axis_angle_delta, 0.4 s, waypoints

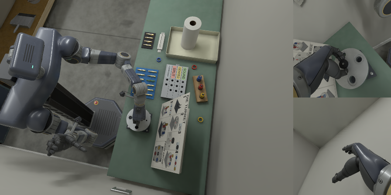R 350 -303 557, 82 -26 50, -52 -1 85, 96, tips 15 -12 123, 21 106 124, 4 106 125, -13 107 122, -28 104 102. L 501 -48 99, 0 1 -100, -5 100 1, 35, tips 16 -23 124, 24 -73 125, 6 -72 125, -9 -41 58, -22 -40 53. Base. Camera 680 -303 1271, -12 32 -94, 98 20 -6

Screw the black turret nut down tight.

right position: 0.0 0.0 0.0; rotation: 0.67 0.56 -0.49 0.1; thumb: 0.0 0.0 0.0; ring: 0.0 0.0 0.0
left position: -0.1 0.0 0.0; rotation: 0.00 0.00 1.00 49.4; gripper: 3.8; thumb: 0.0 0.2 0.0; index: 0.0 0.0 0.0; middle: 0.0 -0.1 0.0; ring: -0.1 0.0 0.6; little: 0.1 0.0 0.3
base: 0.0 0.0 0.0
